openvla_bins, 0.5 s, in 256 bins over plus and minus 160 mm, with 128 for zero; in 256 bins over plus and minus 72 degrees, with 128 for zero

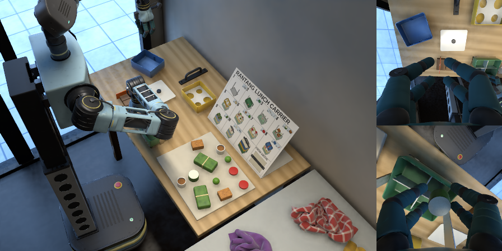R -220 -29 1822, -1 64 77, -93 -29 23, 35, tips 19 -26 131, 19 26 131, -19 28 131, -19 -27 131. L -197 -440 1850, 0 63 78, 56 65 -52, 15, tips 19 15 131, 19 -15 131, -19 -15 131, -19 15 131. Base. Camera 2312, 0 -63 -78

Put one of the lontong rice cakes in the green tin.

128 129 129 128 127 127 82 128 128 128 128 128 128 128 127 128 128 129 128 128 128 128 128 128 128 34 128 128 128 128 128 128 128 128 128 128 128 128 128 128 128
